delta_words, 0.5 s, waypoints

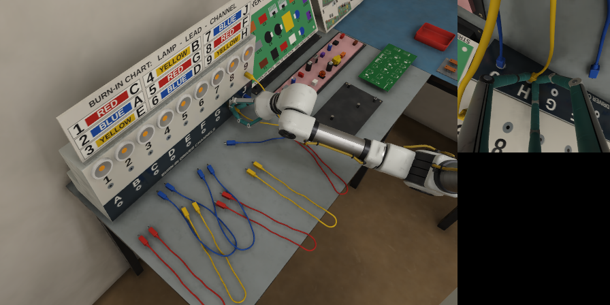R 30 902 809, -56 67 49, -66 0 -75, 6, tips 0 -12 198, 3 7 196, -5 7 197. Base. Camera 957, 1 82 58, 100 -1 0

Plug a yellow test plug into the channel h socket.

R left 12 up 2 away 7 tipaway 3 tipleft 3 open 34t500532486i471478482m532478481 B500500500
